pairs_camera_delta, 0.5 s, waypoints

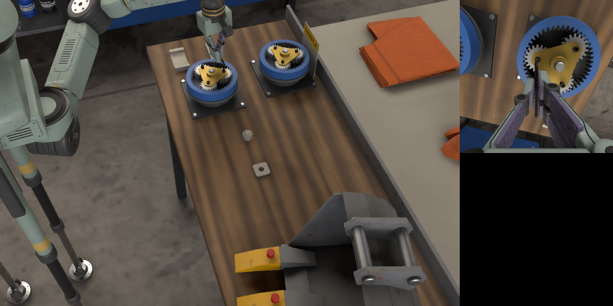R -36 -290 1561, 5 62 78, -85 44 -29, 4. Base. Camera 1181, 0 -62 -79

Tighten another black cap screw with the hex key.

position x=+25 y=-3 z=+2 rotation rx=-0.3 ry=+26.3 rz=+31.8 grip=-4 | base forward=+0 left=+0 turn_left=+0.0
